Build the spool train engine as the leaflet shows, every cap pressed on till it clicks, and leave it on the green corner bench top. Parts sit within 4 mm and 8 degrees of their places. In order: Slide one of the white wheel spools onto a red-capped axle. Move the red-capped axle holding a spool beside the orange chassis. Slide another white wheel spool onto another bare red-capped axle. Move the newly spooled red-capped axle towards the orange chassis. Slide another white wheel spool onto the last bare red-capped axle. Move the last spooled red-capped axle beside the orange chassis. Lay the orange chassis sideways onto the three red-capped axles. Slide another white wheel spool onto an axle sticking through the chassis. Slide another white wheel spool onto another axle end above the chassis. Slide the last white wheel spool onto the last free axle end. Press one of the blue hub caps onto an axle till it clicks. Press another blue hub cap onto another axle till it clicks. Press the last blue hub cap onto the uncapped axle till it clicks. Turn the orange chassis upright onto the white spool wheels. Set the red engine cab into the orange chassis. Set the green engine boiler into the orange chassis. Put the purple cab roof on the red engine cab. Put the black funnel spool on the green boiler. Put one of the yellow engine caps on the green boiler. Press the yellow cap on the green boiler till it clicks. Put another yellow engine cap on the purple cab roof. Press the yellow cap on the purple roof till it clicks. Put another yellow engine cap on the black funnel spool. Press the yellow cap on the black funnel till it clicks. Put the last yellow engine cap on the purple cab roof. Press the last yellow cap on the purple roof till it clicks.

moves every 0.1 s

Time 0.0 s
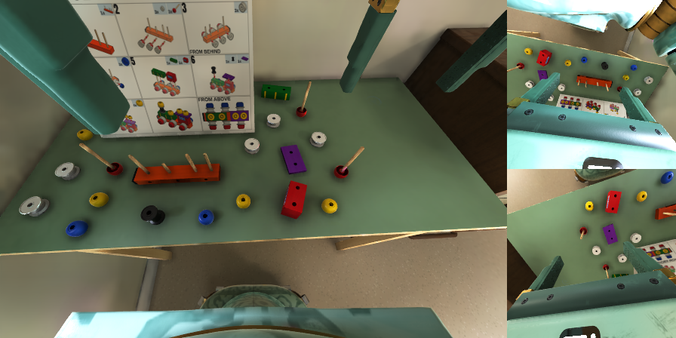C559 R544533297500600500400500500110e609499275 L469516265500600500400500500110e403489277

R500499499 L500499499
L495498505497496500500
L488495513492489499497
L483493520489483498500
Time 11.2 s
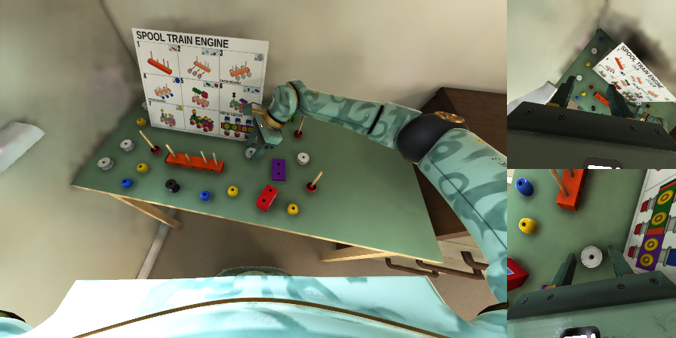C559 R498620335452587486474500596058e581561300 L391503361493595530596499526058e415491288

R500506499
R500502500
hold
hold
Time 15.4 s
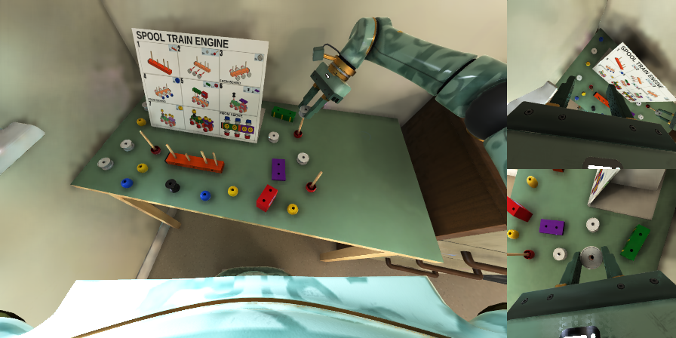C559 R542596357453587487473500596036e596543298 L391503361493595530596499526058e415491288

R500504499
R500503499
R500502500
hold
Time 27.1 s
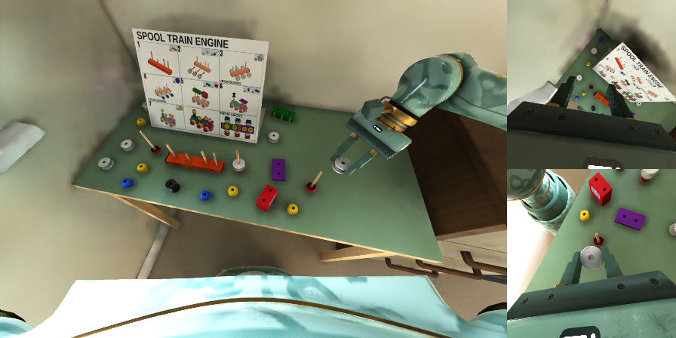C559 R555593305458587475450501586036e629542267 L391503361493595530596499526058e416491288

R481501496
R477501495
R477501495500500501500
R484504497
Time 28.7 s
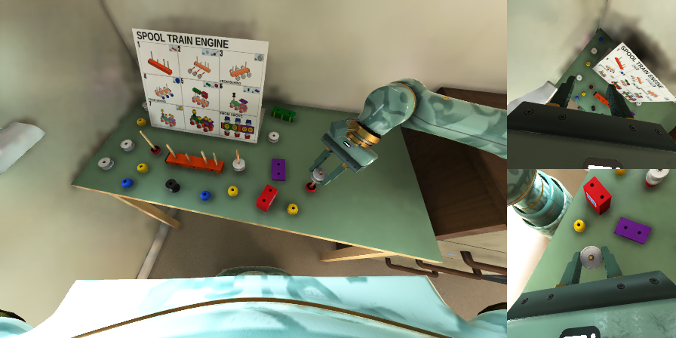C559 R544604303458587475450500586036e624549273 L391503361493595530596499526058e416491288

R500525500
R500524500
R500520500
R500515500
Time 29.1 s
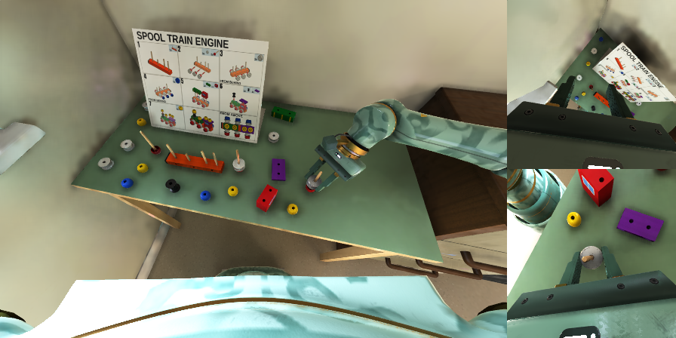C559 R544614303458587475449500586036e623553273 L391503361493595530596499526058e416491288

R500509500
R500505499500500500521
hold
hold
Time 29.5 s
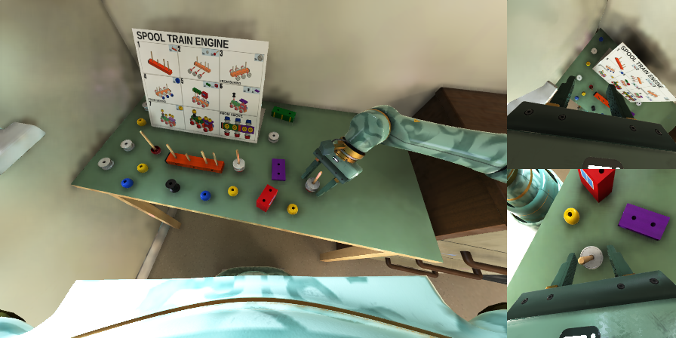C559 R544617303458587475449500586057e623554273 L391503361493595530596499526058e416491288

hold
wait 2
R500486500
R500472499501500500473
R500472499
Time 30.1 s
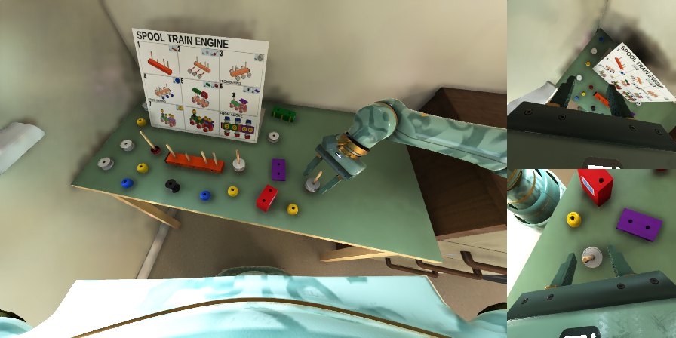C559 R544611303458587475450500586049e624552272 L391503361493595530596499526058e416491288

R500479499
R500488499499500500500
hold
hold
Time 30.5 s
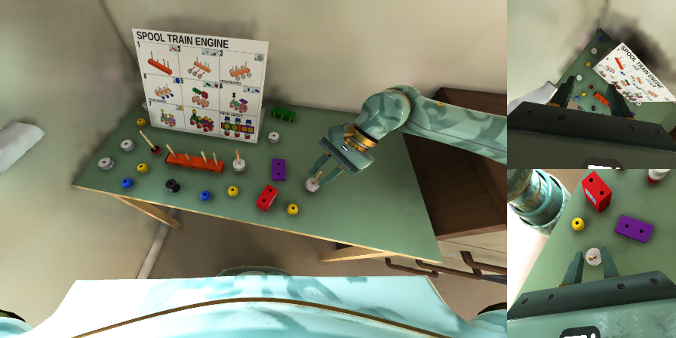C559 R544606303458587475450500586030e624549272 L391503361493595530596499526058e416491288

R500500499500500500470
hold
hold
hold
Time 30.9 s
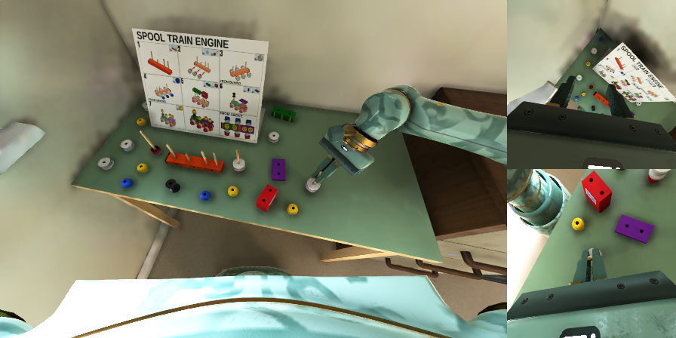C559 R544606303458587475450500586006e624549272 L391503361493595530596499526058e416491288

R500499500
hold
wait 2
R490490507
R480482516e485494522
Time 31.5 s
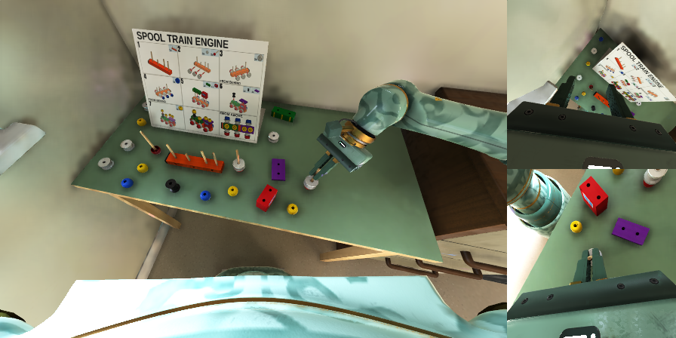C559 R541603305458587475450500586006e623549274 L391503361493595530596499526058e416491288

R470485525e475495531 Le496500498
R463492529
R457497525
R453499516
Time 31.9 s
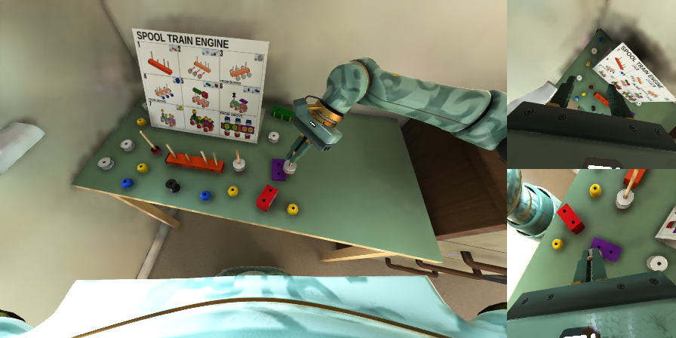C559 R525600316458587474449501586006e610549288 L391503361493595530596499526058e415491288

R451499503
R450499491
R454499482
R460499478
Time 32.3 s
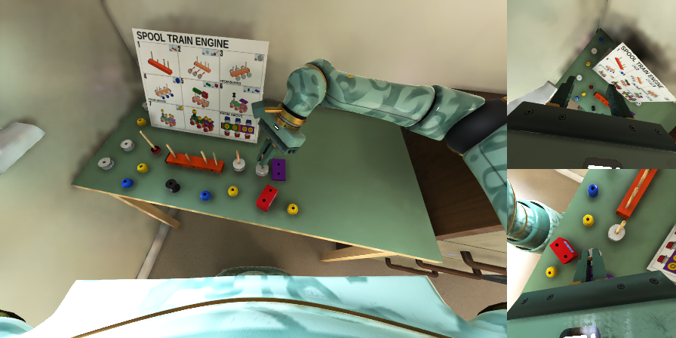C559 R504600312458587475450500586006e595551297 L391503361493595530596499526058e416491288

R469499481
R479500487
R490500493
R497499497
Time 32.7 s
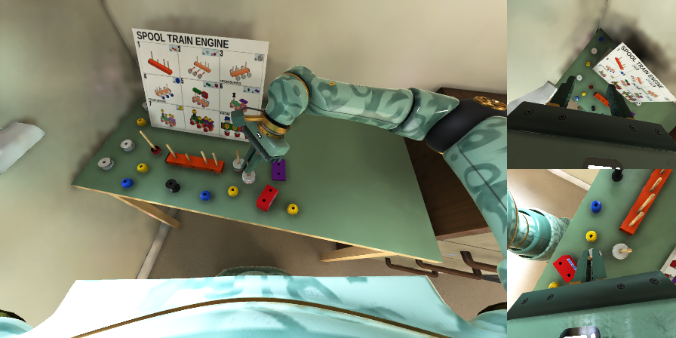C559 R496600307458587476450500586006e589553300 L391503361493595530596499526058e416491288

hold
hold
R500507499
R501513499
R501512500
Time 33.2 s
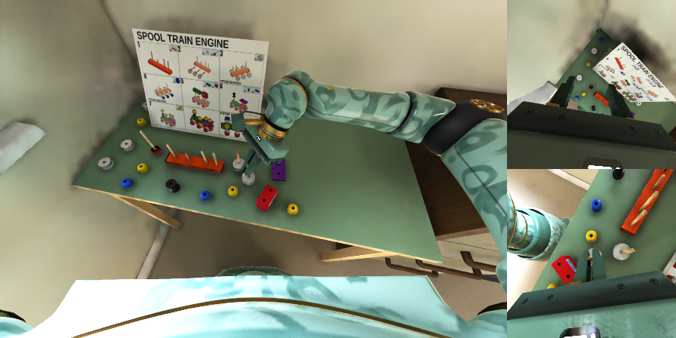C559 R496603307458587475450500586006e589554299 L391503361493595530596499526058e416491288

R501509500
R500506499
R500503499500500500521
hold
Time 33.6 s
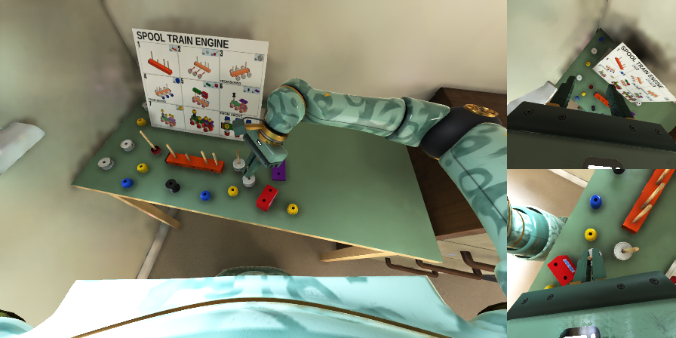C559 R496606307458587475450500586007e589556299 L391503361493595530596499526058e416491288

hold
hold
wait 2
R500483499 L498490489
R500466499 L495483479
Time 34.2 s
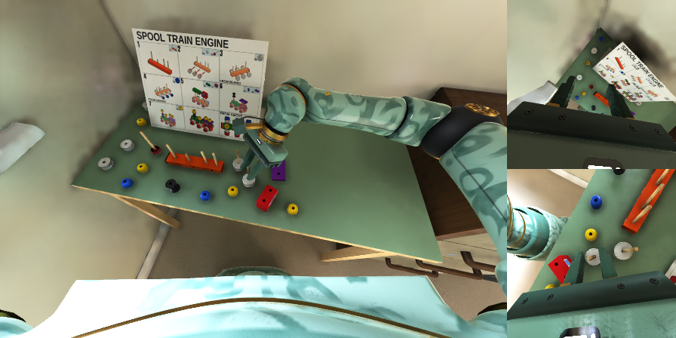C560 R496603307457587475450500586027e589554299 L391501359493595530596499526058e413490286

R500465499 L493489473
R499471499 L493501472501500500500
R500474500 L494507474e458506468
R500475499 L493509471501500500500
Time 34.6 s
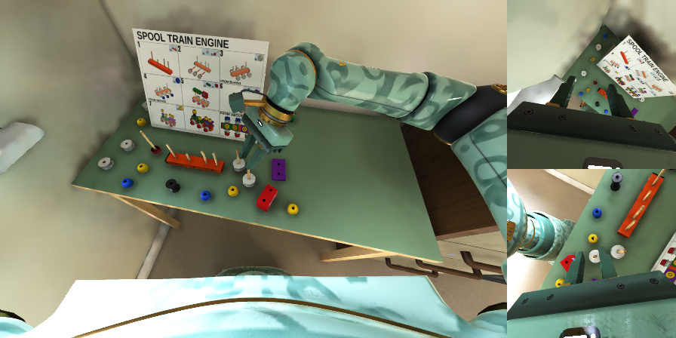C559 R496589307458587476450500587027e589547301 L388500348493595531596499526058e394490272

R500476499 L493513463503500501500
R500481499 L495519460505500502500
R500490499 L503526463505500501500
L516528475505500501500
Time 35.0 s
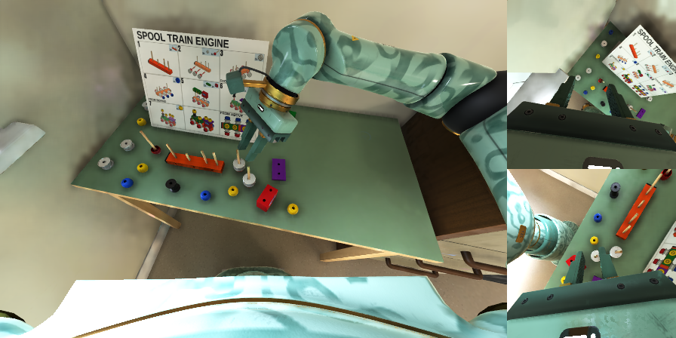C559 R496581307458587476450500587027e589543302 L387508333491592537596499526058e376501257

L530527494504500502500
L538524509504500502500
L541521518505500502500
L540520521505500501500
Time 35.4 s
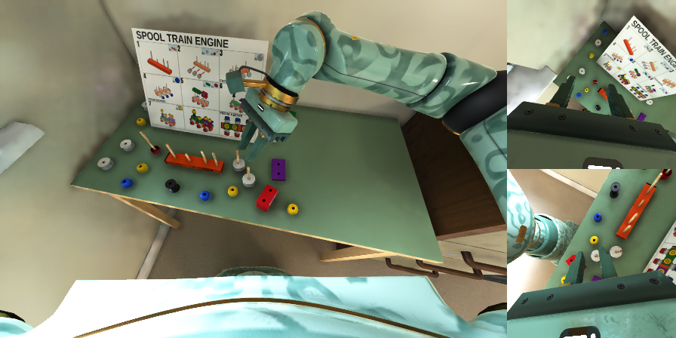C559 R496581307458587475450500587027e589543301 L402519334487589544596500527058e373507258

L537520520504500501500
L531520517503500501500
L521517511
L512513506
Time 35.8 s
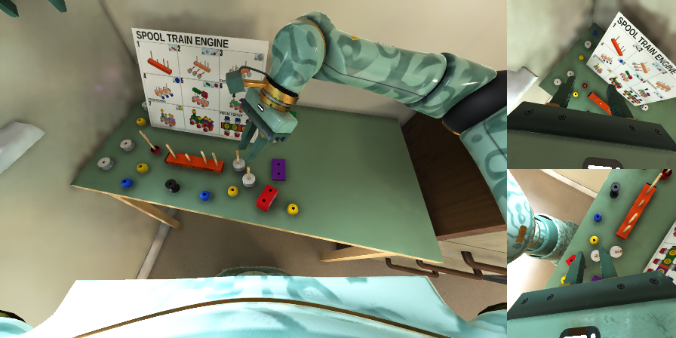C559 R496581307458587475450500587027e589543301 L415528341486587548596501527058e377509266

L505506502
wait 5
L500499499
hold
hold
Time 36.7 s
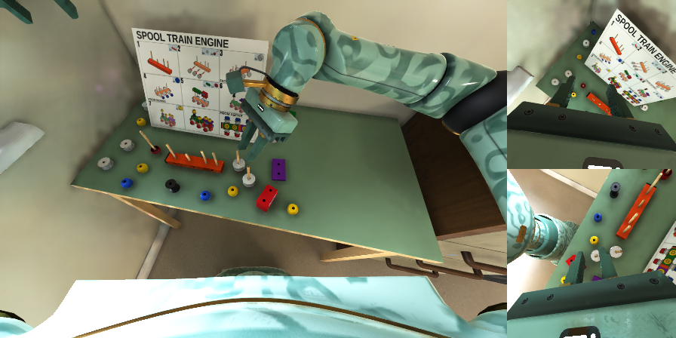C559 R496581307458587475450500587027e589543302 L416530342486587548596500527058e377509267

hold
B498494508
B494482523
L501498498 B491470539
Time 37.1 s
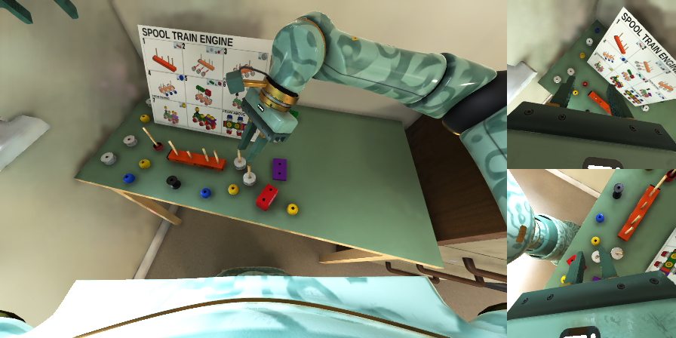C559 R496581307458587475450500587027e589543300 L417530342487587548596500527058e377509269

B490464547
B490465545
B492474534
R499500500 B496488516
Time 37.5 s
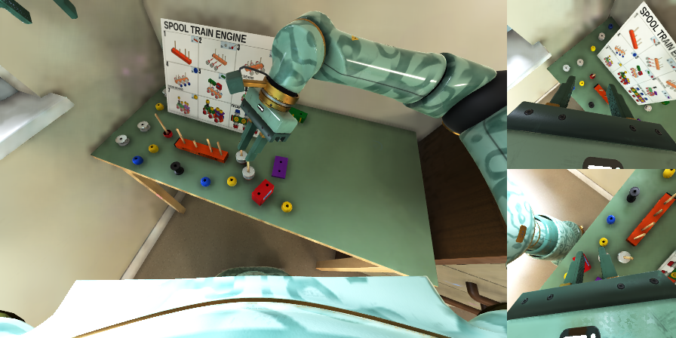C559 R496581307457587476450500587027e588543302 L416529342486587548596500527058e376509268

hold
hold
hold
hold
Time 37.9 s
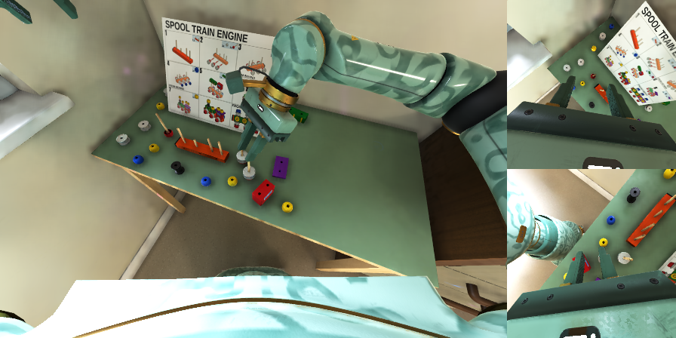C559 R496581307458587475450500587027e589543302 L416530342486587548596500527058e377509267

hold
hold
L496514505
L493529510
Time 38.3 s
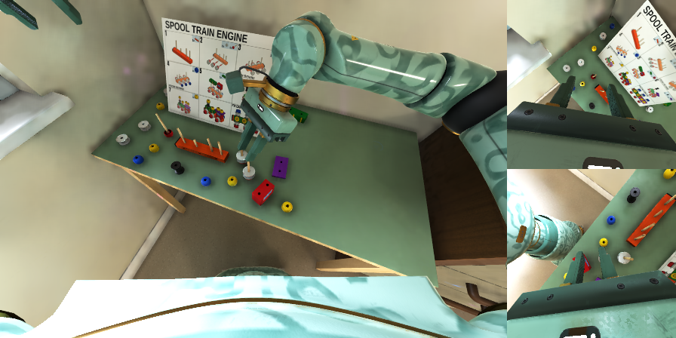C559 R496581307457587476450500587027e588543302 L415534343486587548596500527058e377511267

L490539515
L489542516
L488544516
L488544516
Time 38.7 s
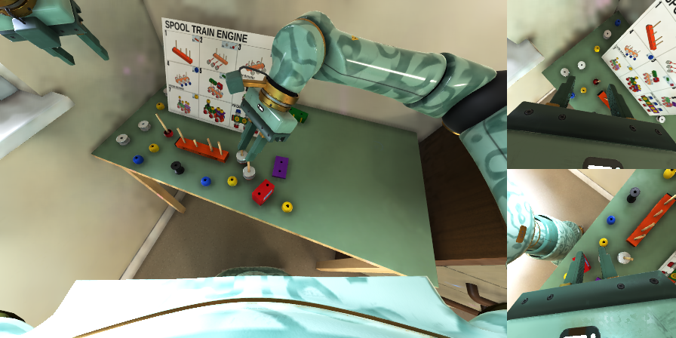C559 R496581307458587476450500587027e589543302 L410553350487587548596500527058e374520268

L488544517
L489544517
L488544517
L488543516
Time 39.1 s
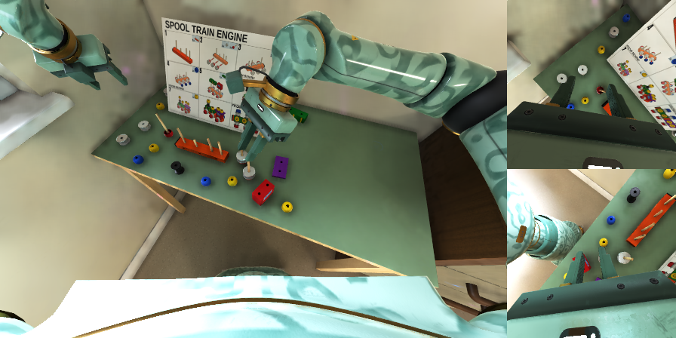C559 R496581307458587476450500587027e589543302 L405573358487587548596500526058e374528270

L489544516
L489544517e504515507
L489544517
L489543516
